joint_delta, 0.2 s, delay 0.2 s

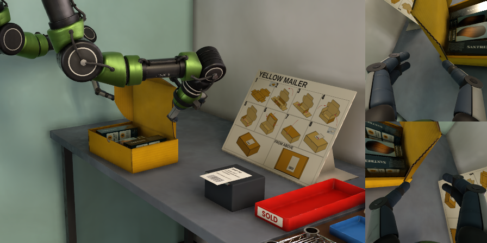R joints 18 11 80 35 -111 -30, 560 -199 986, 48 67 -56, 84 -15 53, 66, tips 0 -42 146, 12 41 147, -12 40 146. L joints 16 11 80 35 -111 -29, 561 185 985, 47 -68 -56, -84 -14 -52, 65, tips 0 42 146, 12 -41 147, -12 -40 147. Torso joints 801. Base. Camera -445 -1479 1398, 59 76 -27, 79 -61 0

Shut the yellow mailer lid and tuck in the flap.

R471517556461502376499t500500500i500499500m500500501 L472518555460498378500t500500500i500500500m500500500 B500500500
